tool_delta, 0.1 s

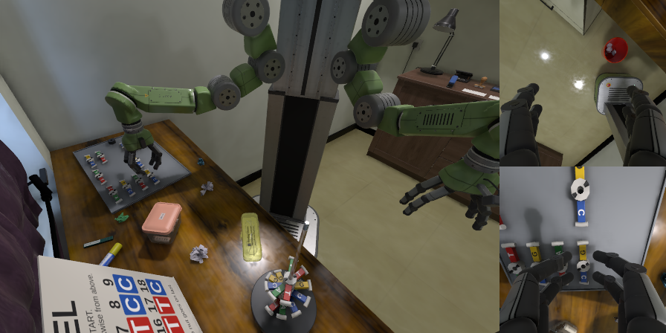R -356 529 643, 4 100 -4, 72 0 69, 30, tips 19 -23 146, 18 23 147, -18 23 146, -18 -23 146. L 479 422 365, 0 100 0, -96 0 27, 126, tips 18 74 147, 18 -74 147, -18 -74 147, -18 74 147. Base. Camera 579, 2 63 78, 100 -3 0

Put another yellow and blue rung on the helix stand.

R502502508500500499499t500500500i500500500m500500500r500500500 L500500500500500500500 B500500500
